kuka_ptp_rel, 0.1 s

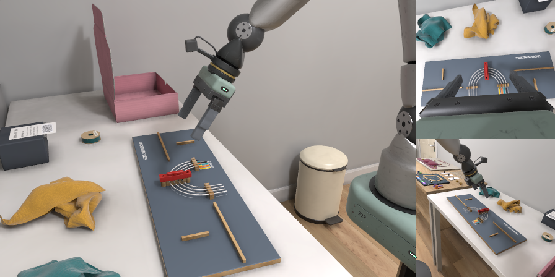R joints 107 20 72 127 -1 18 -33, 431 -270 1003, 55 -6 -83, -11 -99 0, 110. Torso joints 490. Camera 685 433 1329, -35 -83 -44, -92 39 -1

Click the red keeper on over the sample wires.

END
